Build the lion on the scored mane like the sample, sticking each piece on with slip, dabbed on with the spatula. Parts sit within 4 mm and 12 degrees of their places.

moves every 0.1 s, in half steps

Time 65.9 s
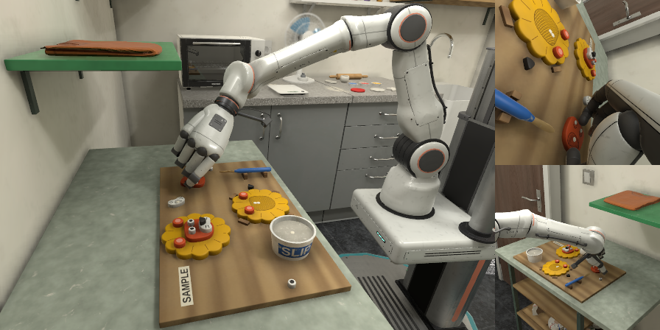C526 R468595420450586504490499400026t522534657i523600658m509562602r486557590l470556582e596503453

Rt501505498i501495498m500500495r500500496l501500496
Rt501506498i501494498m500500495r500500496l500501497
Rr500501496l500501497
Rt501507497i501493497m500500496r500501496l500501497
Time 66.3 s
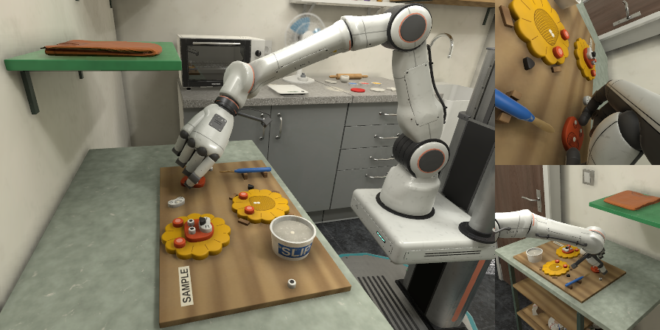C526 R468595420450586504490499400026t523533657i523600658m509561596r486558586l470557577e596503453

Rt501508497m500500496r499501496l500501497
Rm500500496r499501496l500501497
Rm500501496l500501497
Rr500502498
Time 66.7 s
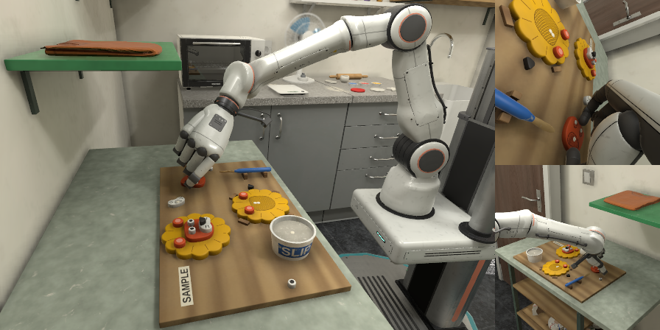C526 R468596420450586504490499400026t523533656i523600657m509562591r486559581l469559574e596503453

hold
Rm500501499r500502498l500501499
hold
hold
R502496501
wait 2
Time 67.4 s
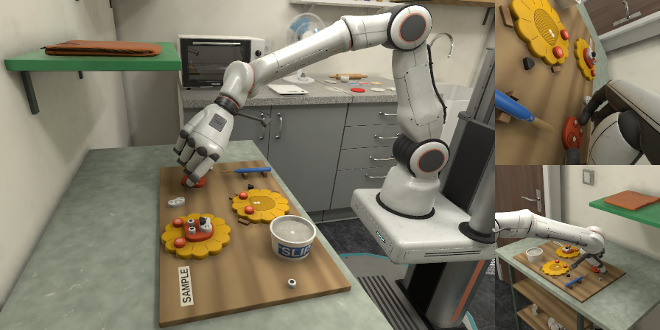C526 R468595420450586504490499400027t523533656i523600657m509564590r486561579l469560572e596503453

hold
hold
hold
hold
R504496502
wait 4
R502496501
hold
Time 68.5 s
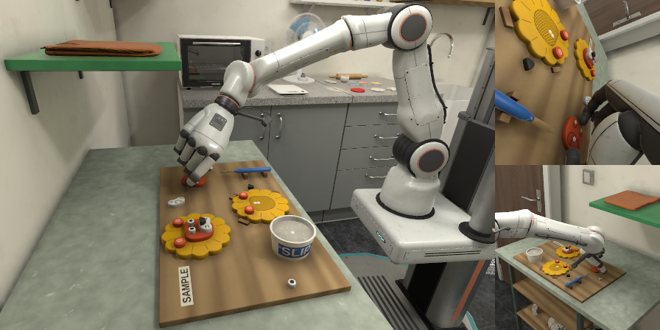C526 R468595420450586504490499400027t523533656i523600657m509564589r486561579l469560572e596503453

hold
hold
R502496501t500504499i501496499
R502492501t501500500i500499500
R502484501t500499501i500501502
